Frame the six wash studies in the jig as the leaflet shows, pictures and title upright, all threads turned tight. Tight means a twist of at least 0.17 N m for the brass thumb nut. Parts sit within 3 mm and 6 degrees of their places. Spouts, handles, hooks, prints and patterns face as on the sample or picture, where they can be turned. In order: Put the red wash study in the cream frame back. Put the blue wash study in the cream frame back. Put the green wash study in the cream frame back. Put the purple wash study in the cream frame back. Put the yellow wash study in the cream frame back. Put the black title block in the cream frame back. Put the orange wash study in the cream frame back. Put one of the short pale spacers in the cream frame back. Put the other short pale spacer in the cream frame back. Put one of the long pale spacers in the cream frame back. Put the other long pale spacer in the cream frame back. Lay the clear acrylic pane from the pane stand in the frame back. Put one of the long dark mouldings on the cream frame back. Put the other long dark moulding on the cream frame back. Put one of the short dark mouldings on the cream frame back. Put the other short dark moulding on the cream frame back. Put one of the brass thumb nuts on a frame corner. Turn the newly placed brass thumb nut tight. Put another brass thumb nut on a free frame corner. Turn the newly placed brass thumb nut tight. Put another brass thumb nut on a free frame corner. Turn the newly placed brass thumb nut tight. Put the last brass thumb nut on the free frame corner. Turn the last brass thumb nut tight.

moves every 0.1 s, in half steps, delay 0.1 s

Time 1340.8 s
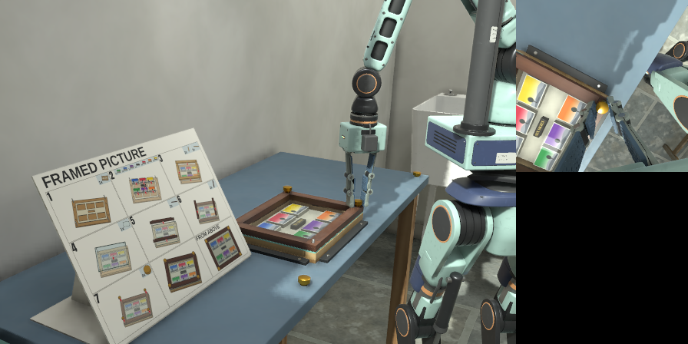C516 R565609576499600500597501525023e598458573

hold
hold
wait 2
R500500500500500500510
hold
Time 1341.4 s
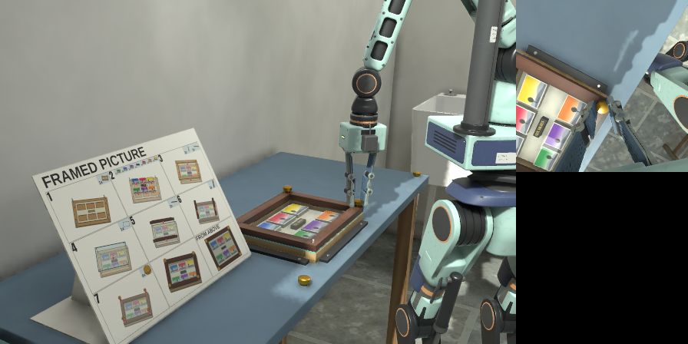C516 R565609576499600501597501525023e598458573

hold
hold
R500502500500500500479
hold
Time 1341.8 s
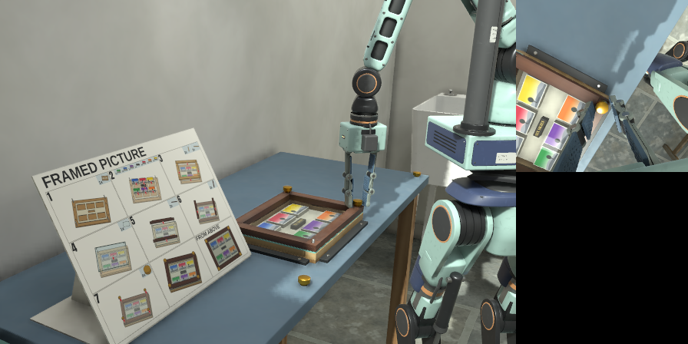C516 R565609576499600500597501525032e598458573

hold
hold
hold
hold
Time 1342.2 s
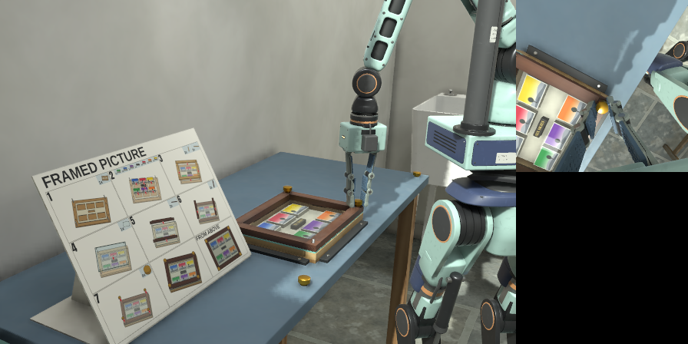C516 R565609576499600501597501525022e598458573

hold
hold
R500500500500500500510
hold
hold
